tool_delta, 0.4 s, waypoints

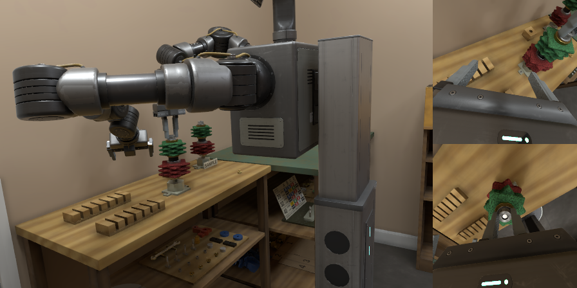R -181 196 1247, 0 100 0, 84 0 54, 26. L -294 230 1093, -15 62 77, 98 0 19, 110. Base. Camera 418, -1 19 98, 100 6 0

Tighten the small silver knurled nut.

R499499500500500609474 L500500500500500500500 B500500500
